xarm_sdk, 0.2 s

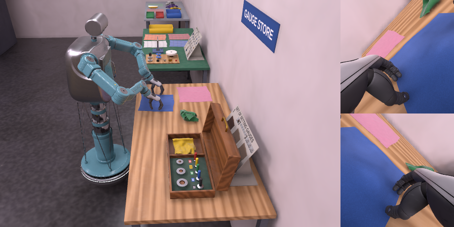R 476 -93 22, 0 0 -100, 100 1 0, 40, tips 15 19 124, 24 74 125, 6 74 125. L 472 143 21, 0 0 -100, -100 -2 0, 40, tips 15 -19 124, 23 -74 126, 7 -74 126. Base. Camera 635 -1941 1143, -2 84 -53, 100 3 0
right.set_servo_cartesian([476.2, -93.5, 22.4, 179.8, -0.2, 90.8])
right.set_gripper_position(355)
right.move_thumb(15.3, 19.1, 123.9)
right.move_index(23.6, 74.3, 125.4)
right.move_middle(6.1, 74.1, 125.3)
left.set_servo_cartesian([472.3, 143.5, 21.2, 179.9, -0.1, -89.0])
left.set_gripper_position(356)
left.move_thumb(15.2, -19.3, 124.1)
left.move_index(23.5, -74.5, 125.7)
left.move_middle(6.5, -74.4, 125.6)
base.move(0.0, 0.0, 0.0)

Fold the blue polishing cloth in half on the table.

right.set_servo_cartesian([476.2, -93.5, 18.4, 179.8, -0.2, 91.0])
right.set_gripper_position(356)
right.move_thumb(15.4, 19.4, 124.0)
right.move_middle(6.1, 74.2, 125.2)
left.set_servo_cartesian([472.1, 143.3, 19.2, 179.9, -0.1, -89.1])
left.move_thumb(15.4, -19.6, 124.6)
left.move_index(23.5, -74.0, 125.7)
left.move_middle(6.5, -73.9, 125.5)
base.move(0.1, -0.3, 0.0)
